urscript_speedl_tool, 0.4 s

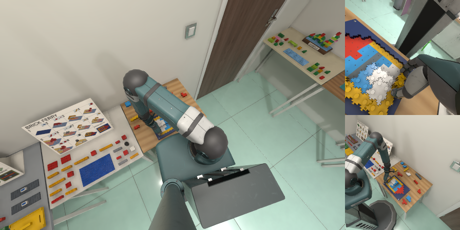R -117 955 327, -4 94 33, 53 30 -80, 54, tips 15 13 124, 21 81 125, 4 81 125. Base. Camera 994, 0 91 42, 100 0 0

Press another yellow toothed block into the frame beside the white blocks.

speedl(in_tool([0.000, 0.000, 0.000, 0.00, 0.00, 0.00]), a=5)
rq_move(152)
set_thumb([0.002, 0.019, -0.001])
set_index([0.000, -0.025, 0.000])
set_middle([0.000, -0.022, 0.000])
set_base([0.000, 0.000, 0.000])
